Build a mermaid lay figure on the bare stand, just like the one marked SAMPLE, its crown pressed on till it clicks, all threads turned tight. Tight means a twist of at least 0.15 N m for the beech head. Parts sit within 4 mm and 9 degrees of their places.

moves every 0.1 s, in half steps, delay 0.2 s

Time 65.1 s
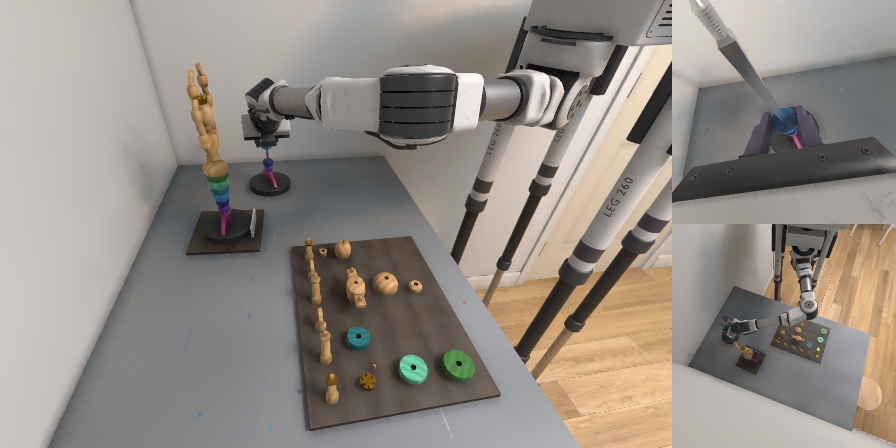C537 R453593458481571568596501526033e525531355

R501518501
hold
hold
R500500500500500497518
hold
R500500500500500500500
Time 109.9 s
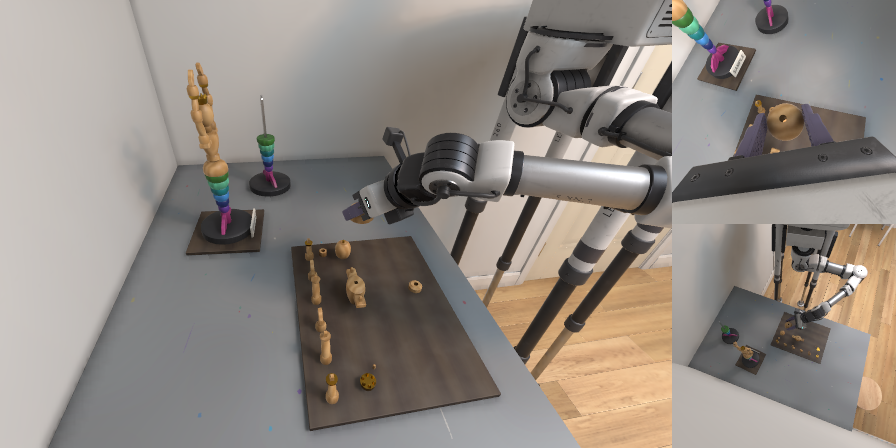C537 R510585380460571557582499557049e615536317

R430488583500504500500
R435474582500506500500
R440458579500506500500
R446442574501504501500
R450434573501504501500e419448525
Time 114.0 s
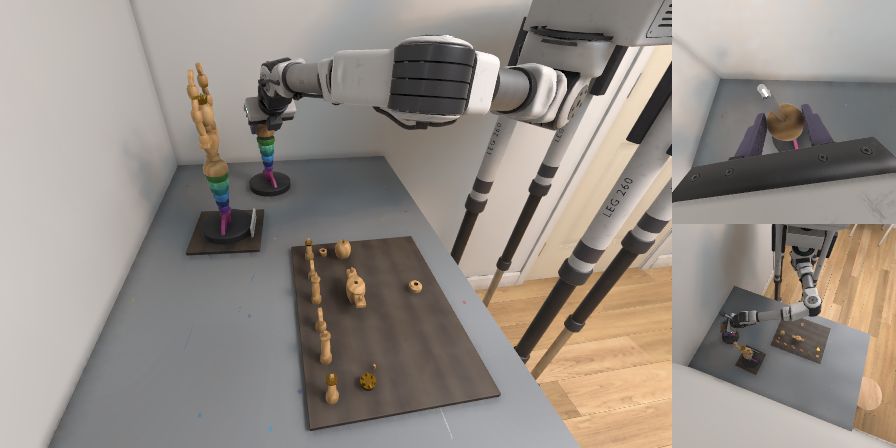C537 R453580458467570563589501546049e528521353

R501500499
hold
R501500499500500500513
hold
hold
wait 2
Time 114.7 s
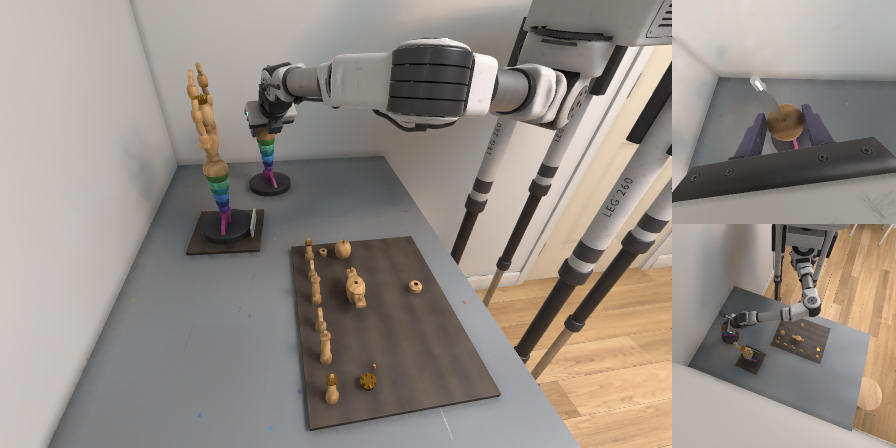C537 R453581458467571563589501546062e527522353

hold
R501498499
R506484486
R513470473
R516464465
R522470462
R532488453
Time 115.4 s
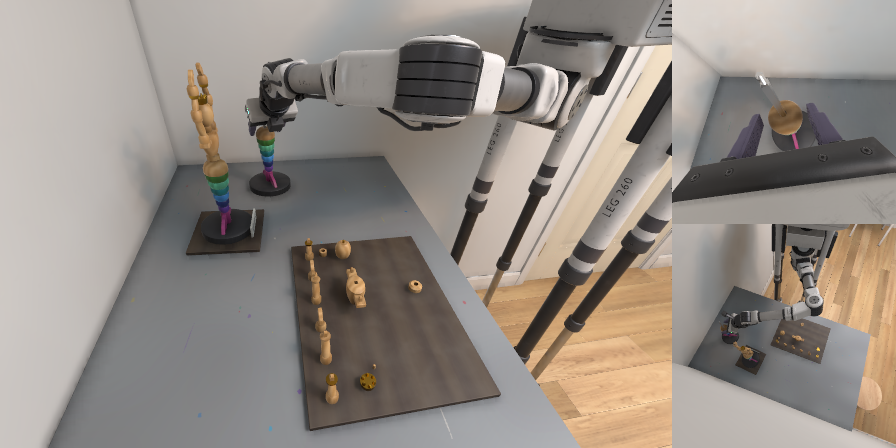C537 R455577454467571563589501546062e531520349

R545506440
R555516428
R563522418
R567526414
R567526414
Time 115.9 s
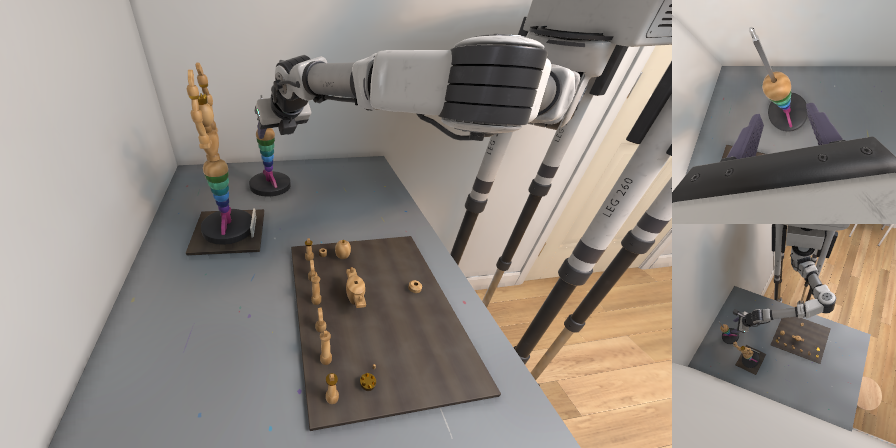C537 R466576439467571563589501546062e546520335

R568526415
R568528415
R567530414
R567530414
R568528415
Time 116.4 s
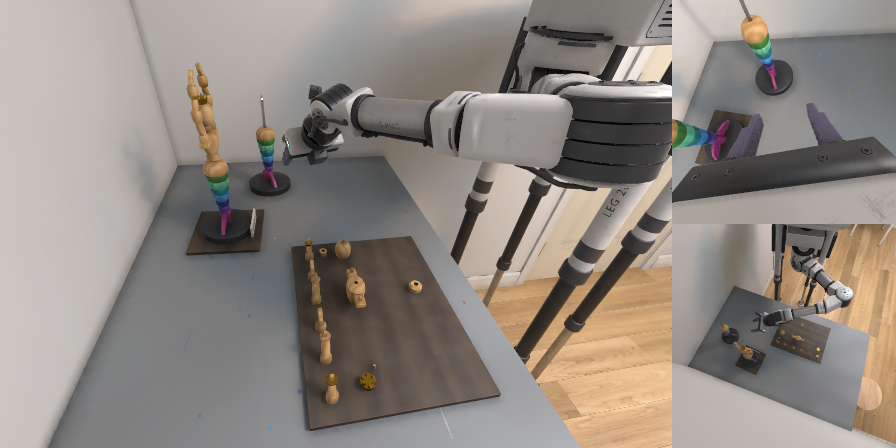C537 R483583419467570563589501546062e567526322

R568528415
R570530417
R570530417
R572530419
R574532421
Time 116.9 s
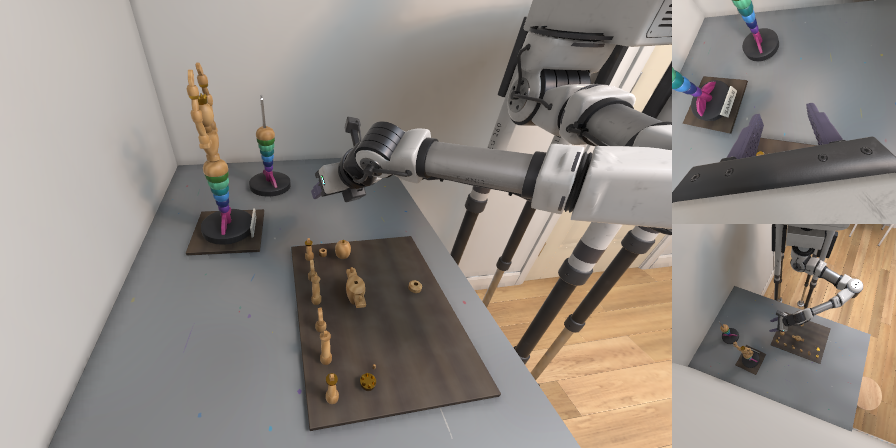C537 R503591394467570563589500546062e603538316

R575532422
R574532421
R575534422
R577536421497500500500
R575534422
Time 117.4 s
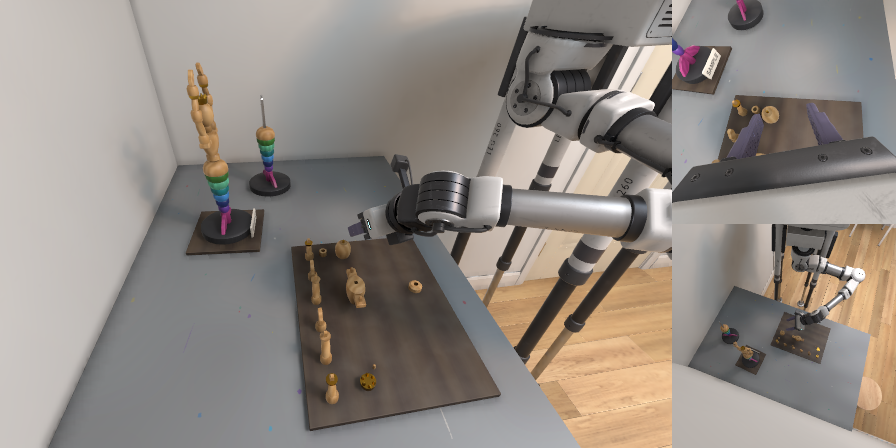C537 R523599374467570563589500546062e631545322

R574534424
R567532431
R558528442
R538518461
R520510478
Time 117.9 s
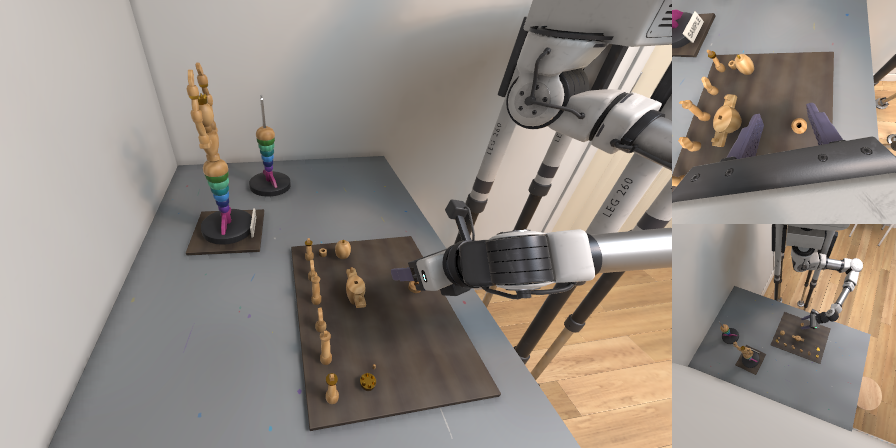C537 R542607355467570563589501546062e649549331

R509504492
hold
hold
hold
hold
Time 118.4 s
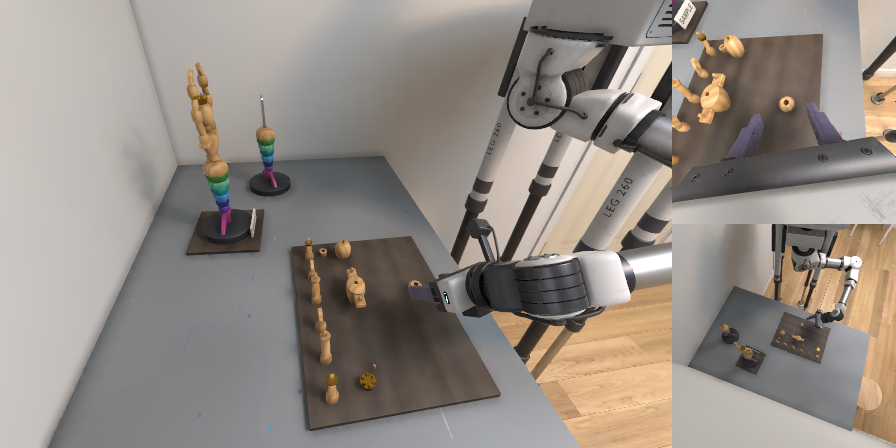C537 R546609351467571563589501546062e651549333

R494512511501500499476e492498494
R491522525
R488530531
R487530532
R487528527
R491520520
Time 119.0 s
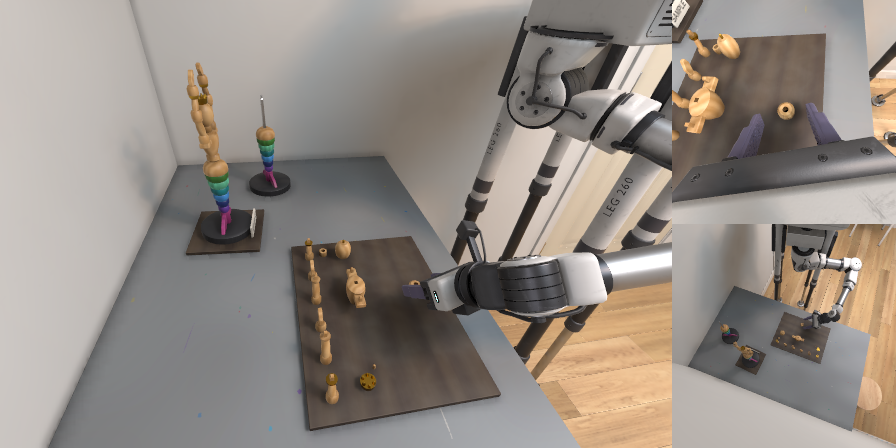C537 R544615356468570563589500546045e648551331

R496512510
hold
hold
hold
R500500500500500500480
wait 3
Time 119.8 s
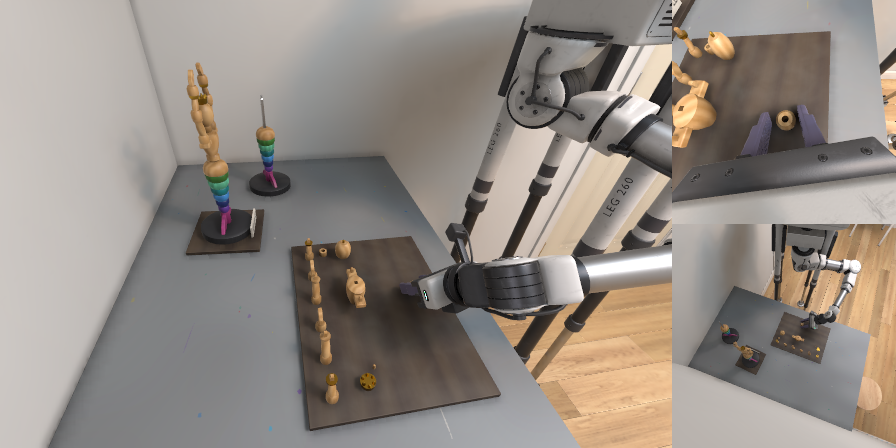C537 R542618359468571563589500546038e647552331

hold
hold
R500488500
R500470500
R489460505500494500500
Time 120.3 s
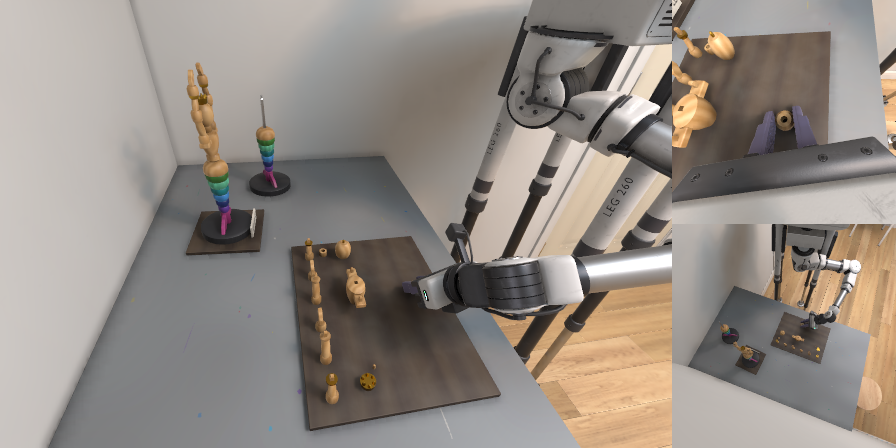C537 R542617359468570563589500546025e647552331

R468464519500486500500
R446468533500482500500
R427466545500482500500
R417460552501484501500
R413458553501486501500
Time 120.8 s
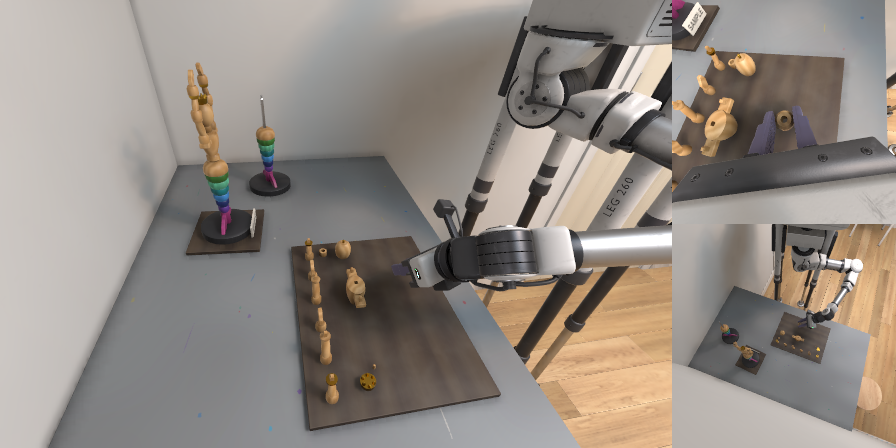C537 R532607365461571559583499556025e642547327

R414456555501488501500
R415454556500488500500
R415450553500488500500
R415448553501488501500
R418448553501488501500
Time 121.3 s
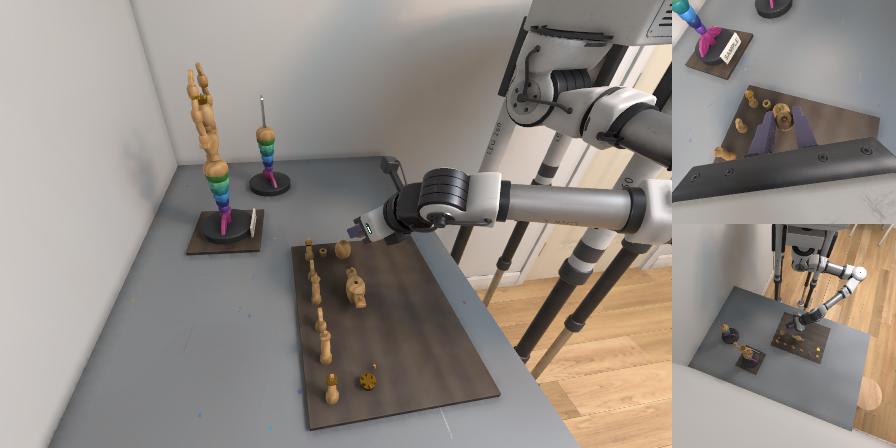C537 R509596379455571554576499565025e618537318

R421444554500488503500
R423440552499486501500
R425438552500486500500
R428436552501486501500
R431434552501484501500
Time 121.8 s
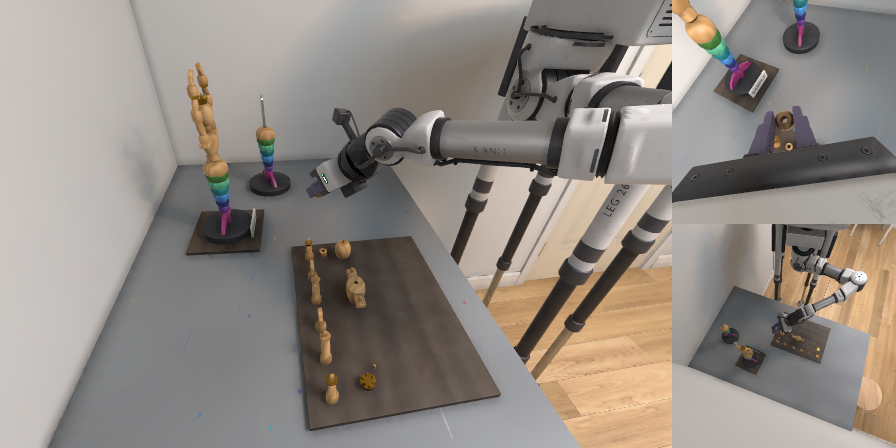C537 R488581393449571548568500573025e592519318

R434432555500484500500e423452530
R438430557500482500500e429486521
R444428557500480500500e427500523
R448426558500476500500e426494527
R455430566500474500500e420494535
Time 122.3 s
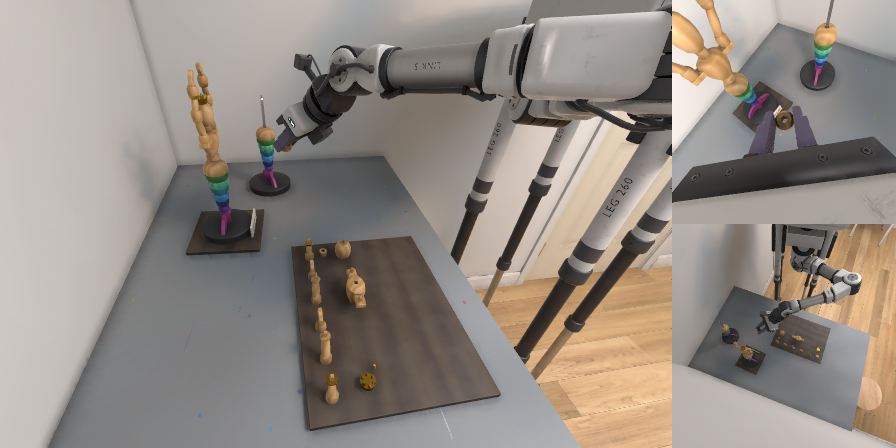C537 R471563408442571540556500583025e571509325

R462434573501472501500e416496542
R469442580501468501500e411488555
R478452587500466500500e402494566
R487470596500466500500e395502581
R492490602500466500500e396502594
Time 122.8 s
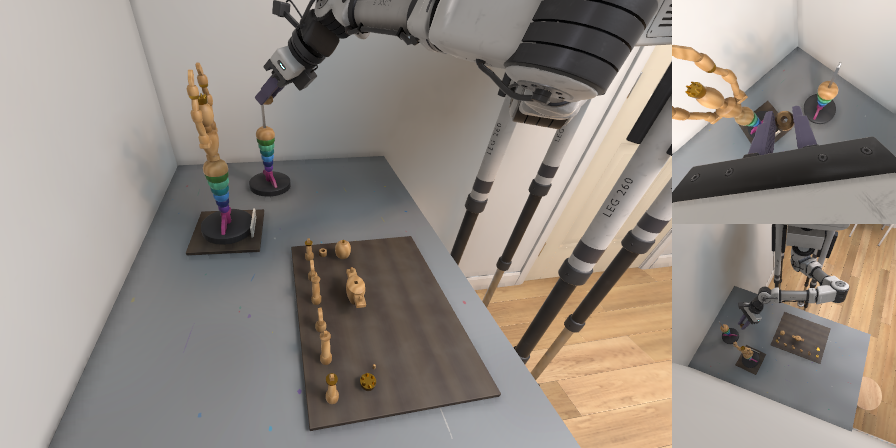C537 R462546428433571523533500594025e548507338

R495504599500468500500e405504600
R497512592500472500500e416516597
R499516571500480500500e439514581
R499516545500488500500
R500508523500494500500
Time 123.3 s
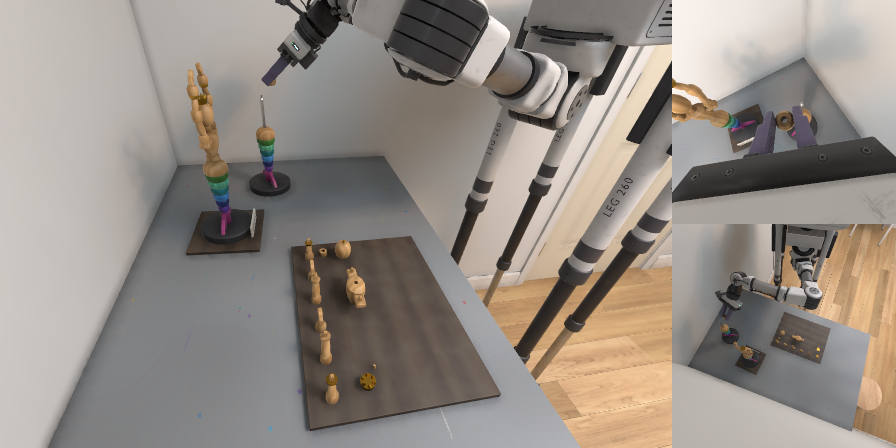C537 R460547452430571505507500600025e525509362

R500502508
hold
hold
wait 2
R482502504
R463502508
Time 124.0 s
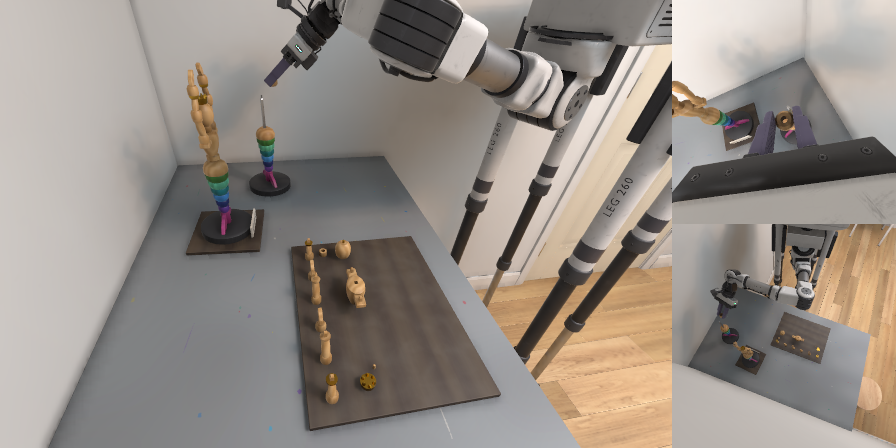C537 R460548455429571503505500600025e523509366

R460508508
R470514506
R484522504
R496528501
R500532500
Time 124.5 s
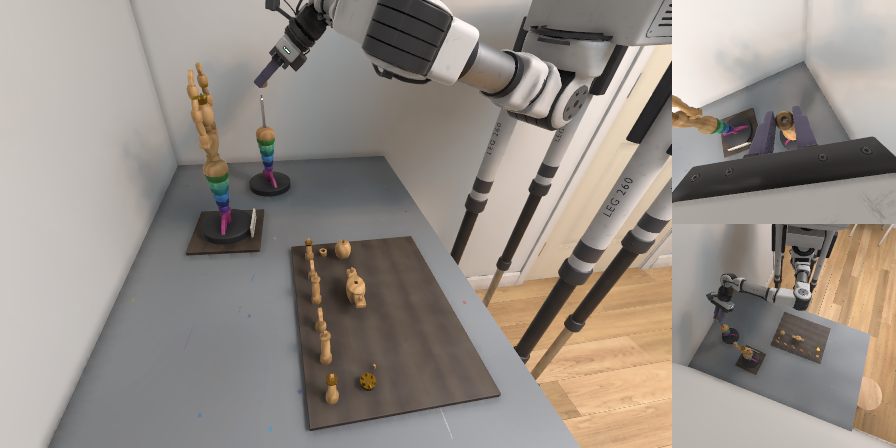C537 R452550456430571503504500600025e521512369

R500536500
R500548500
R501560501
R500570500
R500570500
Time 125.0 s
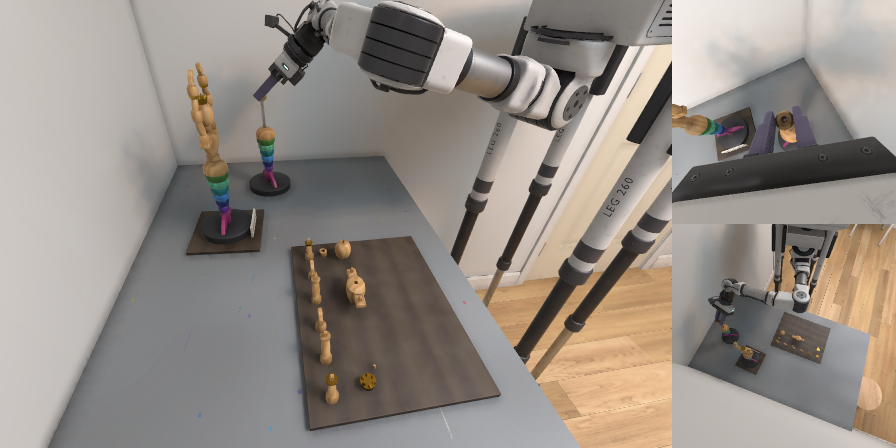C537 R452560456429571503505500600025e519517369

R501556501
R501538501
R501518499
hold
hold
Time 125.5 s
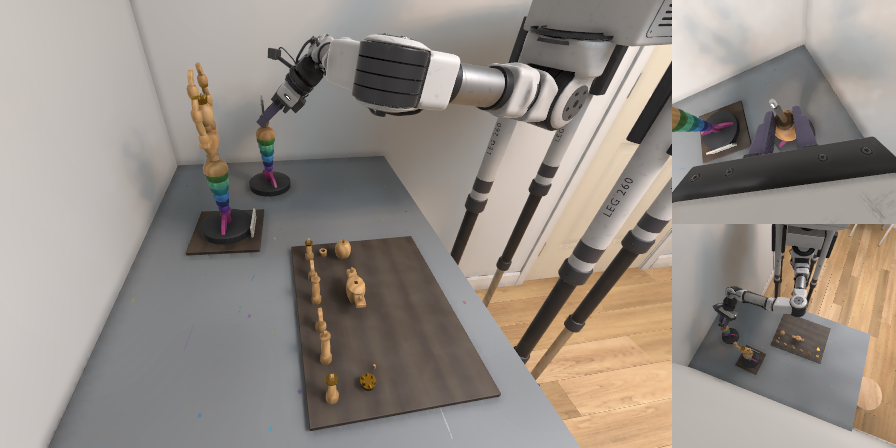C537 R452574456429571503505500600025e518524369

R500500500500500500522
hold
hold
hold
R500500500
hold
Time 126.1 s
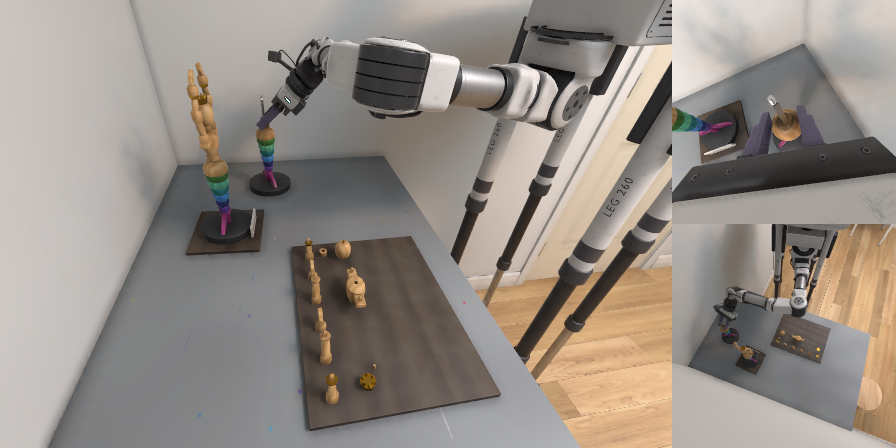C537 R452574456429571504505500600047e518524369

R503498500
R516484499
R530470496500502497500
R543466490500508489500
R550472477498516477500
R553490449494528470500
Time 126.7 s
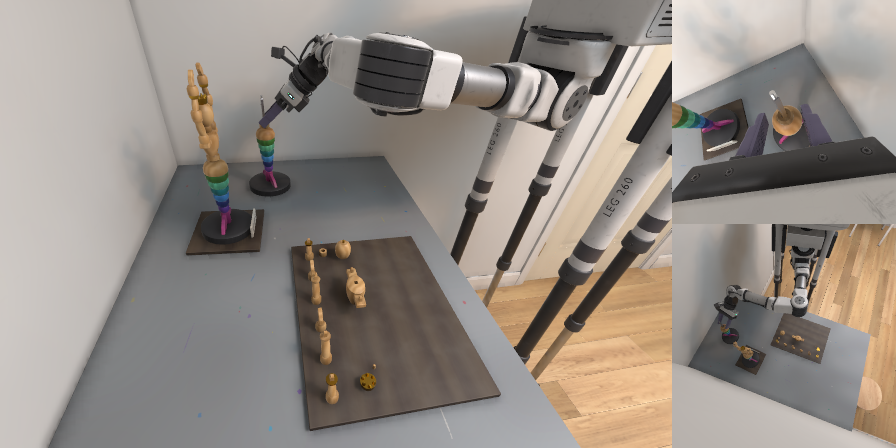C537 R456571456430572504506500600047e520521366

R555508422494538467500
R554518406494542470500
R554520404493542476500
R553522402492542480500
R552522401490544484500
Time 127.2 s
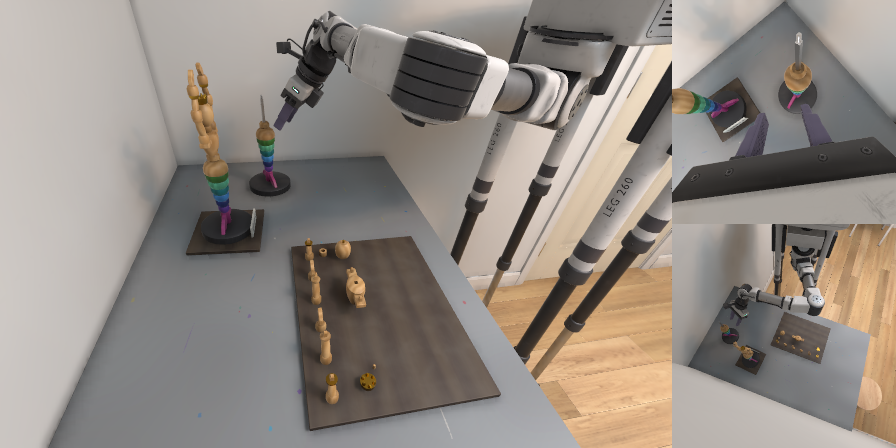C537 R471571439454587517534500594047e535522344

R552526401490546484500
R552528401489548486500
R550530402488548487500
R549532401487550490500
R549534401487548490500
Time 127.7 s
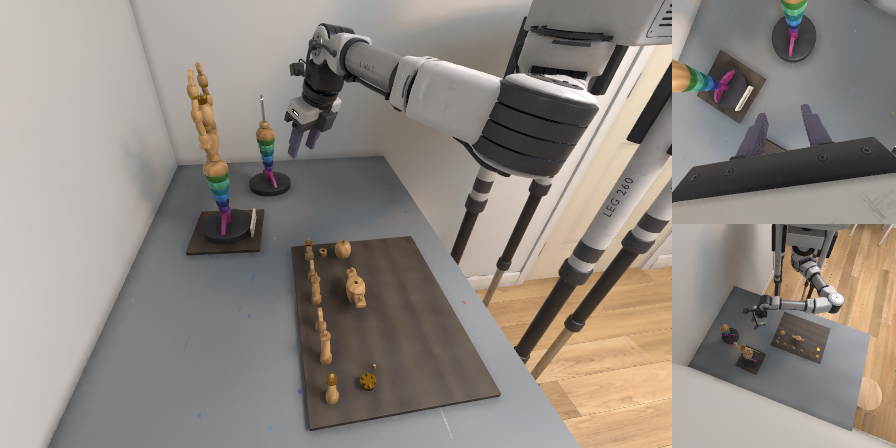C537 R485577413475594523569500572047e556528327

R547538399485546490500
R546540401483542491500
R544540402485538493500e558518480
R543542400483532494500
R540544400483528494500
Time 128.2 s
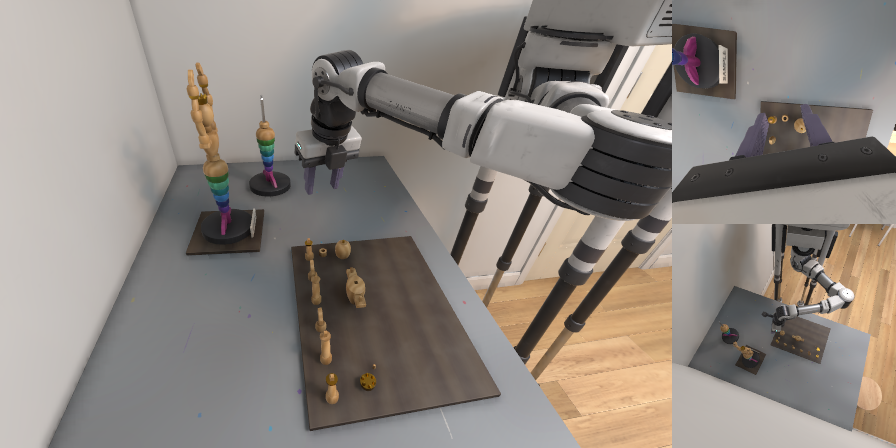C537 R497586387492598518592500539047e573533320

R540544400485522495500
R539542402485514495500
R536540407486510497500
R531536420487506498500
R522526442490502498500
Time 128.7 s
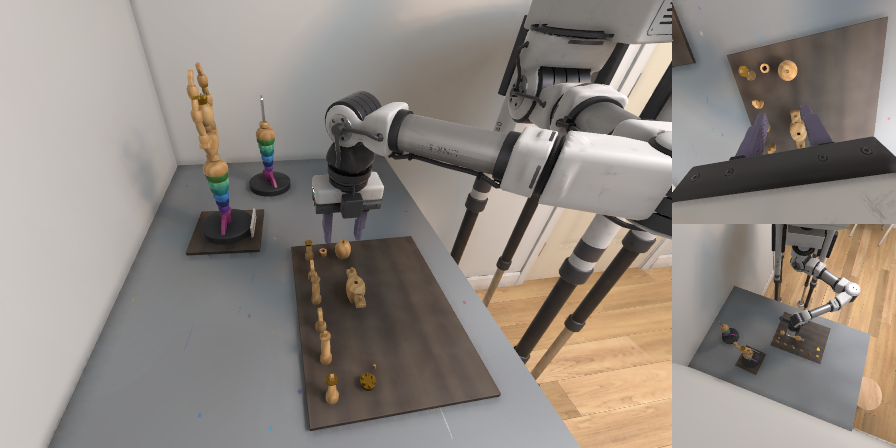C537 R508597361499600506598500519047e589534316

R513514465
R505506485497500500500
hold
hold
hold
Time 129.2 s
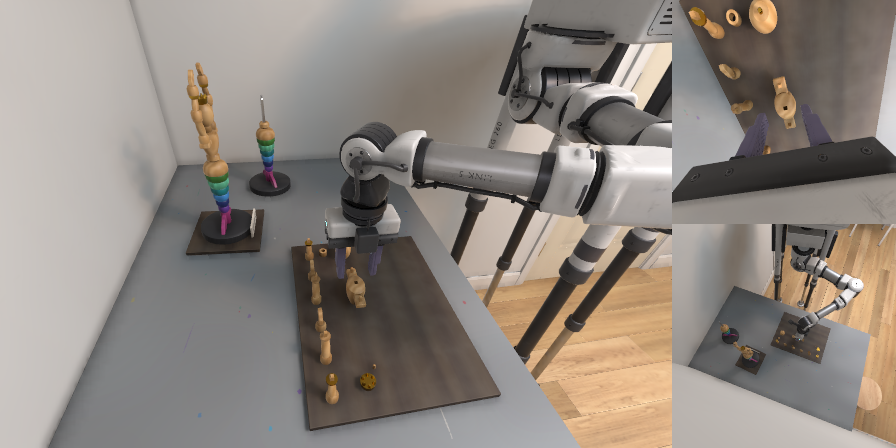C537 R513602350500600500599500517047e595534316

hold
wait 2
R501516499
R503534497500498500500
R502544496
R500544497
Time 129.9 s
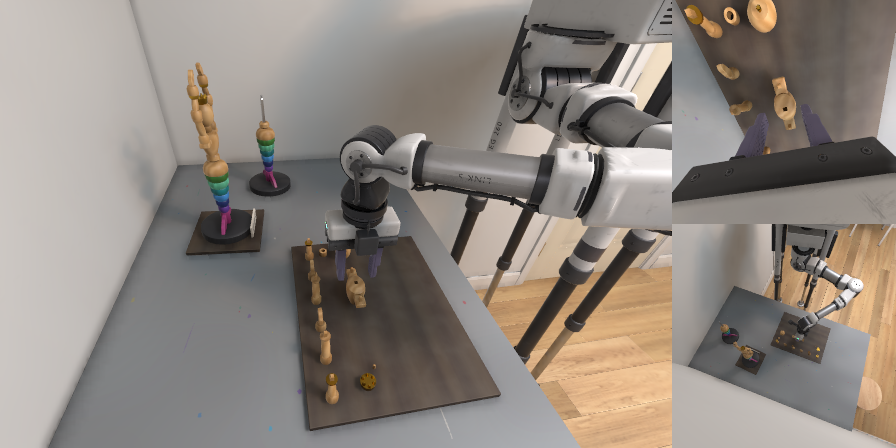C537 R513606350500600500598500517047e595536316

R500538500e500526500
R501530501
R500516500
R500504500
hold
